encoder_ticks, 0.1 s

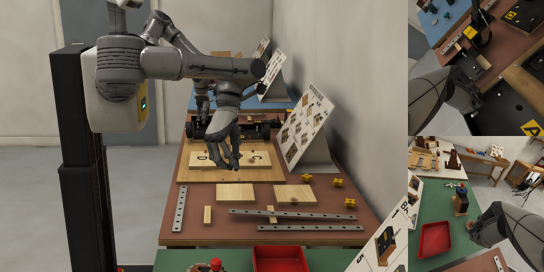R joints 90 98 -91 118 -95 104 -10, 429 -477 1074, 28 -5 -96, -63 -77 -14, 0, tips 18 45 134, 26 55 136, 6 56 134, -11 55 131. L joints 70 109 -106 123 -106 59 -61, 322 479 890, -7 -41 -91, -6 -91 42, 1, tips 17 -40 134, 24 -58 136, 6 -57 135, -11 -54 131. Torso joints 739. Base. Camera 392 -1513 1508, -3 94 -33, 100 3 -2
3074,3166,1014,3395,964,3234,1937,0,18,45,134,26,55,136,6,56,134,-11,55,131,2847,3289,845,3450,846,2717,1352,1,17,-40,134,24,-58,136,6,-57,135,-11,-54,131,739,0,0,2048

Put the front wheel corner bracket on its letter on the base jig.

3073,3166,1014,3395,963,3233,1937,0,18,46,132,25,53,135,6,56,134,-11,54,131,2848,3291,847,3436,880,2721,1317,1,19,-71,120,21,-37,127,6,-50,132,-11,-52,130,740,0,0,2048
